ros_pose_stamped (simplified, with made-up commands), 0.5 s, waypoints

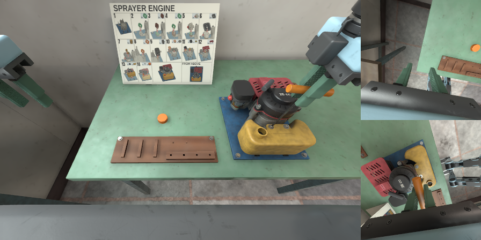R 412 -252 201, 0 0 -100, -99 15 0, 15. L 414 320 188, 0 1 -100, 0 -100 -1, 44. Base. Head 0 54. Camera 212 0 397, 58 0 -81, 0 -100 0
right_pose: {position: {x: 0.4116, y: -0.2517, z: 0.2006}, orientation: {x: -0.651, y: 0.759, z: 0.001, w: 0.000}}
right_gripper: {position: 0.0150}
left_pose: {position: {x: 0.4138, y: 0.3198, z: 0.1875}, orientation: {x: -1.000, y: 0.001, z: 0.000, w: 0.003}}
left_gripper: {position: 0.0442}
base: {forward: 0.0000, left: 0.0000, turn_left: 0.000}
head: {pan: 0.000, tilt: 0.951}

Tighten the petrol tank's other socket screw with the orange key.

right_pose: {position: {x: 0.4116, y: -0.2515, z: 0.2071}, orientation: {x: -0.840, y: 0.542, z: 0.001, w: 0.001}}
right_gripper: {position: 0.0000}
left_pose: {position: {x: 0.4136, y: 0.3200, z: 0.1875}, orientation: {x: -1.000, y: 0.002, z: 0.000, w: 0.002}}
base: {forward: -0.0001, left: 0.0005, turn_left: 0.000}
